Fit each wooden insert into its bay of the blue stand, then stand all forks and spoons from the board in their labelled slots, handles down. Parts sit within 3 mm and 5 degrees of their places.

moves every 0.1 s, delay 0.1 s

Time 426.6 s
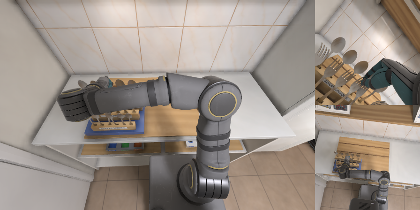C553 R453593334500593537504463593000t512535605i513548606m506536559e533556296 E498553

R502500494507500501500
R502501495506500500500
R502500496505500500500
R501500497
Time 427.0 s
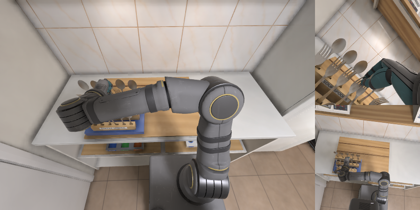C553 R453593332500590544504456590000t512535605i513548606m506536559e533555294 E498553

R501501498502500500500
hold
R501501500
R501501500
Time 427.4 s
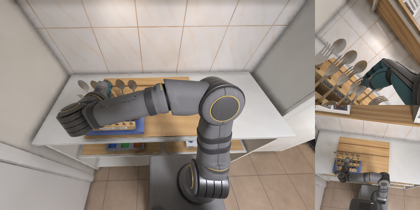C553 R453593332500588547504453588000t512535605i513548606m506536559e533554293 E498553

R501501500
R501501500
hold
hold
